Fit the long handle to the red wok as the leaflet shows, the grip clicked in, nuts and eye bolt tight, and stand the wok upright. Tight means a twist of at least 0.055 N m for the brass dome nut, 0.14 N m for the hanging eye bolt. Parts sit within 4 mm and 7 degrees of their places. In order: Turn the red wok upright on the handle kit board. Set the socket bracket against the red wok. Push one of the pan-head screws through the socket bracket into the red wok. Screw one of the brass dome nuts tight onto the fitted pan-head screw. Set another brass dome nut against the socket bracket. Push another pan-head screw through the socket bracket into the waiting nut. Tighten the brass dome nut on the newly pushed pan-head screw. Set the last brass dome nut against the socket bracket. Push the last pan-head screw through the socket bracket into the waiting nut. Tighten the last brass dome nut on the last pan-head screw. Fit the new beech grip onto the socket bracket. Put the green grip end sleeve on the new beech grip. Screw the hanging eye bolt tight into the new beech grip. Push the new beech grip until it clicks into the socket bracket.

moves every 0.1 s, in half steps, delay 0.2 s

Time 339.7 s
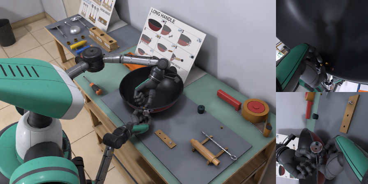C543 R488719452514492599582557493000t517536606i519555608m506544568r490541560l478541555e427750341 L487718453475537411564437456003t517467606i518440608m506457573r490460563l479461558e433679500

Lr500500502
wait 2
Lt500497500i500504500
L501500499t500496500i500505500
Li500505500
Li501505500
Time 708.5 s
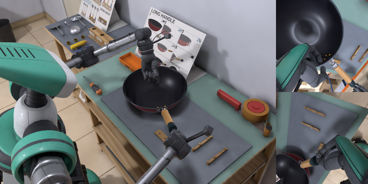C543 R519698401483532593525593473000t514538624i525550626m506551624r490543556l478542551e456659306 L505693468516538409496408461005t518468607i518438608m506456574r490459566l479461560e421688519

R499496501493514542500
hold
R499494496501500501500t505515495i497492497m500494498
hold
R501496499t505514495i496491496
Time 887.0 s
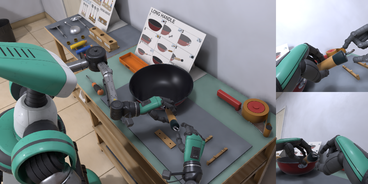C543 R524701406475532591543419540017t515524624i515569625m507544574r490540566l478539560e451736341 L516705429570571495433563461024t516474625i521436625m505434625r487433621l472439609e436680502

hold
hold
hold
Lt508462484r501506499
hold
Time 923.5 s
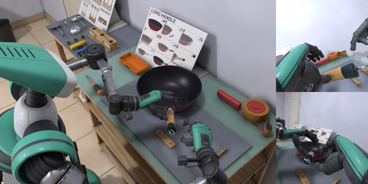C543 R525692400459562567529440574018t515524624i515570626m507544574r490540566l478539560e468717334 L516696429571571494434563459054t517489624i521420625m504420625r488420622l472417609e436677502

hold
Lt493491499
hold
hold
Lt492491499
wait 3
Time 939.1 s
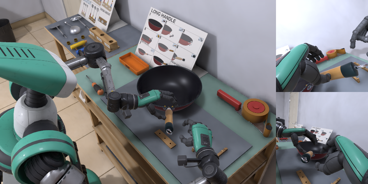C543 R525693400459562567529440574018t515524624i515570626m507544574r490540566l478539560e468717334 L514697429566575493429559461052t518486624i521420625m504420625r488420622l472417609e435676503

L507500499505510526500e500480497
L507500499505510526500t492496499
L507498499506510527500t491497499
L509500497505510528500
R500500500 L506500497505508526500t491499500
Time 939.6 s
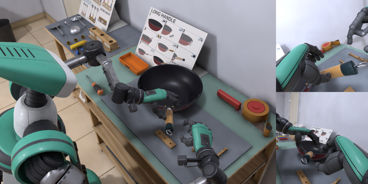C543 R525693400459562567529440574018t515524624i515570626m507544574r490540566l478539560e468716334 L516698429545588489414540468050t519484624i521420625m504420625r488419622l472417609e435673503

L504502499505508523500t491500500
hold
L501500499503502506500t502502501
Lt505503501
hold
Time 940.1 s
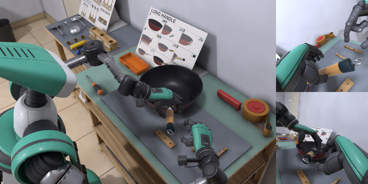C543 R525693400459562567529440574018t515524624i515570626m507544574r490540566l478539560e468716334 L517699428531595489407527474049t509484624i521420625m504420625r488419622l472417609e436671501

Lt503501500
hold
L499500501
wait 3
R493502498503508500500 L496498498496510498500
R487508498507518499500 L490496495492518497500
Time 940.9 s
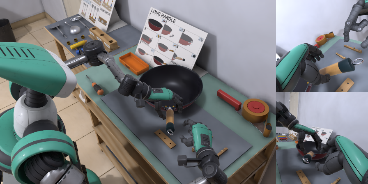C543 R525693400459562567529440574018t515524624i515570626m507544574r490540566l478539560e468716334 L517699428530595490407527474052t515486624i521420625m504420625r488419622l472417609e436671501

R483510499510524499500 L487494493490522495500
R483508499510524499500 L489492491489522494500e482510528
R484508498510524499500 L489494491489522494500e482508528
R484510498508522500500 L489496491490522495500
R486510500508522500500e451530483 L490498487492518494500
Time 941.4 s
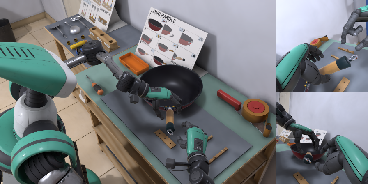C543 R523694400471559575539435565018t515524624i515570626m507544574r490540566l478539560e459724330 L515698426531593479405528486052t515486624i521420625m504420625r488419622l472417609e433674506

R486508500510524499500e448526486 L493496481493512493500
R483508499510522499500 L494500473495506489500
R482510498510520499500 L495504469496502487500
R482510501507518499500 L498510469498498489500
R479508501504512499500 L502512470499496490500
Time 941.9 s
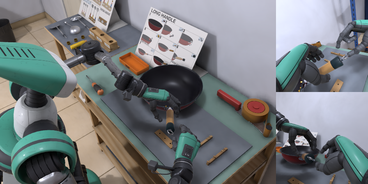C543 R519697400488552585551430550018t515524624i515570626m507544574r490540566l478539560e446732326 L513697422534589469406534497052t515486624i521420625m504420625r488419622l472417609e431677509

R474506502503506500500 L508518476499498493500
R474506502 L510522482
R483504502 L507516490
L503506497
hold
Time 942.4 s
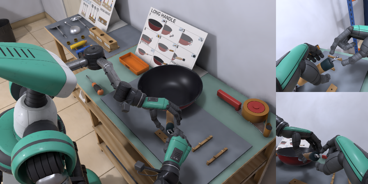C543 R514699400497549587555428542018t515524624i515570626m507544574r490540566l478539560e436737326 L514702415540586468409541495052t515486624i521420625m504420625r488419622l472417609e434681505

hold
Lt500495500i500505500m500505500r500505500l500505500
hold
R500498500 Lt500495500i500505500m500505500r500505500l500505500
Lt500496500i500505500m500505500r500505500l500505500
Lt500496500m500505500r500505500l500505500
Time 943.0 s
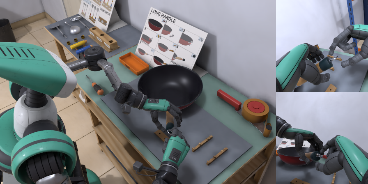C543 R513699400497549587555428542018t515524624i515570626m507544574r490540566l478539560e435737326 L515702414540586468409541495045t515483624i521423625m504424625r488423622l472421609e434682505

Lt500496500i500504500m500505500r500505500l500505500
Lt500496500i500504500m500505500r500505500l500505500
Lt500496500i500504500m500505500r500505500l500505500
Lt500496500i500504500m500505500r500505500l500505500
Lt500495500i500504500m500505500r500505500l500505500
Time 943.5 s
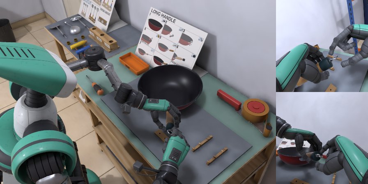C543 R513699400497549587555428542018t515524624i515570626m507544574r490540566l478539560e435737326 L515702414540586468409541495032t515478624i521430625m504431625r488430622l472428609e434682505

Lt499500500i500504500m500505500r500505500l500505500
Lt500491498i500504499m500502499r500502499
Lt502472491i500512496m500505497r500504499
Lt505457480i499519492m501509495r500506498
Lt506455478i499522492m501511495
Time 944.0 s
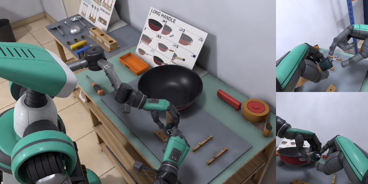C543 R513699400497549587555428542018t515524624i515570626m507544574r490540566l478539560e435737326 L515702414540586468409541495026t515476625i521434625m504436626r488436622l473436609e434682505

Lt506456478i499523491m501513495r501507498l500503499
hold
Lr501508497
L499498501500498500500
hold
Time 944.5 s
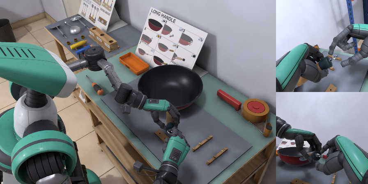C543 R513699400497549587555428542018t515524624i515570626m507544574r490540566l478539560e435737326 L515703414541586468409541496022t515472624i521434625m504436625r488436622l472437609e434682505

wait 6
L499496501
hold
hold
hold
hold
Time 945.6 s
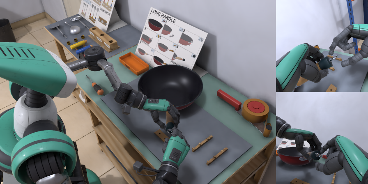C543 R513699400497549587555428542018t515524624i515570626m507544574r490540566l478539560e435737326 L515702414541586468409542496022t515472624i521435625m505436625r488436622l472437609e434682505

hold
hold
hold
Ll501503500
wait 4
R501506501
R503512500
R501512499
R497510497
R494508497
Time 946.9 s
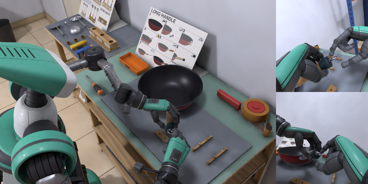C543 R514701400497549587555428542018t515524624i515570626m507544574r490540566l478539560e435738326 L515703414541586468409542496022t515472624i521435625m505436625r488436622l473437609e434682505

R493508498i500499499
R493508498
R494508497i500496499
R496506498
Ri500492499
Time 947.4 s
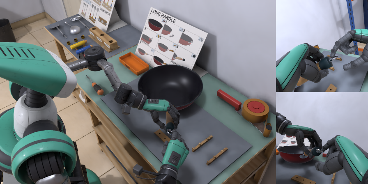C543 R513703400497548587555428542020t515524624i515574626m507544574r490540566l478539560e433739326 L515703414541586468409542496022t515472624i521435625m505437625r488436622l473437609e434682505

Ri500490499
Ri501489499
Ri501488499
Ri502487498
Ri502486498
hold
Ri501486497
Ri501486497
Ri501485497
Ri502485497
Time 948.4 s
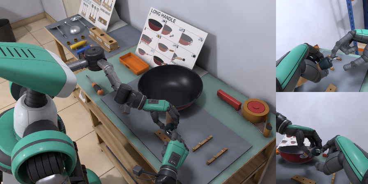C543 R513703399497548588555428541019t515524624i515573626m507544574r490540566l478539560e432739326 L515703414541586468409542496022t515473624i521435625m505437625r488436622l473437609e434682505

hold
Ri502485497
Ri502485497
Ri502484496 Lt507456478i499522492m500511496r501507498l501503499
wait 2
R496508498
R493510498
R493512498i502484496
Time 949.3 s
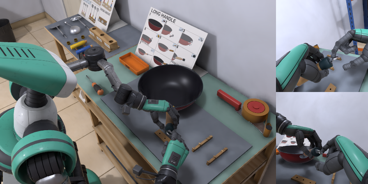C543 R513703400497548588555428541018t515524624i515570625m507544574r490540566l478539560e432739326 L514703414541586468409541496022t516473624i521435625m504437625r488436622l474437609e434682505

R493514498 Lt506455477l500502500
hold
R494510500i503482496
hold
Ri503481496
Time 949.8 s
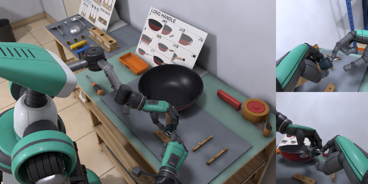C543 R512704399498548588555427541019t515524624i515572626m507544574r490540566l478539560e431739327 L514704414540586468409541496022t516474624i521436625m504438625r488437622l473437609e434682505

hold
R494510500i502480495
R493512501i502479495
R492514500
R492514500
Ri503477494 Li499519492m500509496l499502499
hold
R496512501i504476493
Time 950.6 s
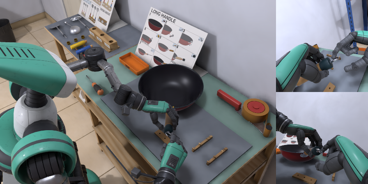C543 R511705399498548588555427541019t515524624i514573626m507544574r490540566l478539560e430740327 L514704414540586468409541496022t515475624i521437625m504438625r488437622l473438609e434682505

Ri504475493
Ri504475493 Lt506453477i498520492m500510495r500506498
Ri504475493
Ri504474492
R497504503 L507484507
R500498503i504473492
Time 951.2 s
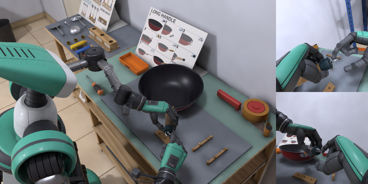C543 R511705399498548588555427541019t515524624i515572626m507544574r490540566l478539560e430740327 L514704413540586468409541496022t515475624i520437624m503439625r488438621l473438609e434682505

R503492503
R504490504
R504490504
R504488504
R504486502i502483493
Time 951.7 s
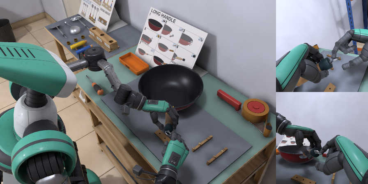C543 R513703400497548588555428541015t515524624i516565625m507544574r490540566l478539560e432739327 L514703414540586468409541496022t515475624i519437625m503439625r488438621l472438609e434682505

R504488502i502487495
R501492501i501491496
Ri501494498 Lt506454477i501521491
Ri500497499
Ri500500501
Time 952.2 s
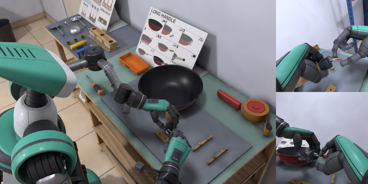C543 R514700400497549587555428542011t515524624i517556622m507544574r490540566l478539560e436737326 L514703414541586468409542496022t515474624i520437625m503438625r488438621l472438609e434682505

Ri500502501 Lt504462484i498517493m501509496r500505498l501501500
R498494486i500503501 Lt501485496i499507498m500504499r500502499l500501500
R495486472i500504501 Lt500501500i499500500m499500500r500499500l499500500
R495480463i500505501 Lt500501500i500499500m500499500l500499500
R495478463i499507501 Lt500501500i500499500m500498500r500498500l500498500
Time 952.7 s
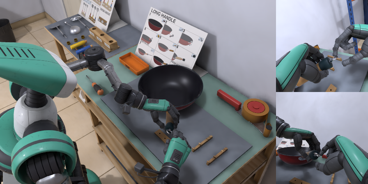C543 R514699398497548587555428542013t515524624i516560624m507544574r490540566l478539560e435737326 L515702414541586468409542495023t515475624i521436625m503438625r487437622l472438609e434682505

R497476465i499506501 Lt500501500i500498500m500498500r500498500l500497500
R497474467i499504501 Lt500504500i500495500m500495500r500494500l500493500
R497470470 Lt500508499i500489500m500489500r500489500l500487500
R497466473 Lt500511499i500484500m501485500r500485500l500483500
R498464474 Lt501511500i500485500m501485500r500486500l500484500
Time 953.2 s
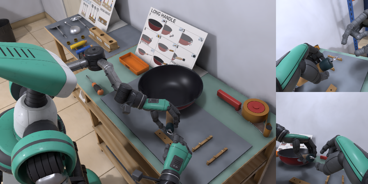C543 R513693389497549587555428542017t515524624i515569625m507544574r490540566l478539560e435735323 L515702414541586468409541495032t514480624i521431625m503433625r488432622l472432609e434681505

R498464474 Lt501506500i500492500r500491500
R497464473
R496466476
R496478484
hold
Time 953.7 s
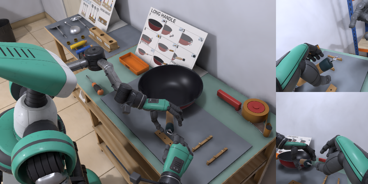C543 R512684382497549587555428542017t515524624i515569626m507544574r490540566l478539560e438732319 L515702414541586468409541495060t515491624i521416625m504416625r488416622l472414609e434681505

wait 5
L499500499
hold
R500498500
hold
L499496501
L488476508
L478452518e488472519
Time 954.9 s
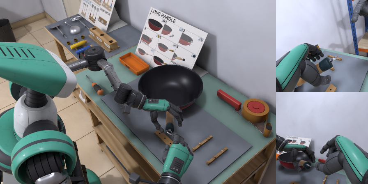C543 R512682380497549587555428542017t515524624i515569626m507544574r490540566l478539560e439731318 L515702414541586468409541495060t515491624i521416625m504416625r488416622l472414609e434682505

L470438523500500497500e482466525
L467436523e481470526
L465438519500500497500e482474522
L467442517500498494500e484476518
L467438520499498493500e480476522
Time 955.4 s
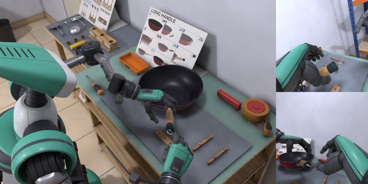C543 R512682380497548587555428542017t515524624i515569626m507544574r490540566l478539560e439731318 L508689419542585468410543495060t515491624i521416625m504416625r488416622l472414609e430674511

L468442519499498493500e481476518
L478462512
hold
L500498500
hold
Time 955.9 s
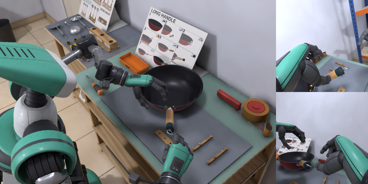C543 R512682381497549587555428542017t515524624i515569626m507544574r490540566l478539560e439731318 L501676423547582468412547493060t515491624i521416625m504416625r488416622l472414609e426670514

hold
hold
hold
hold
hold
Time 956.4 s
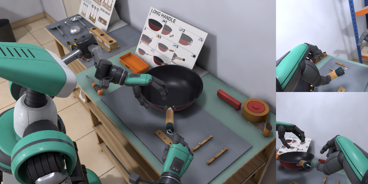C543 R512682380497549587555428542017t515524624i515569626m507544574r490540566l478539560e439731318 L501676423547582468412547493060t515491624i521416625m504416625r488416622l472414609e426670514

hold
hold
hold
hold
hold
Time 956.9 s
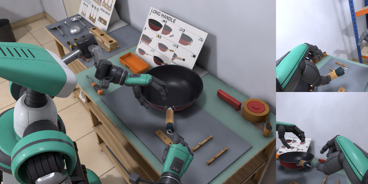C543 R512682380497549587555428542017t515524624i515569626m507544574r490540566l478539560e439731318 L501676423547582468412547493060t515491624i521416625m504416625r488416622l472414609e426670514

done
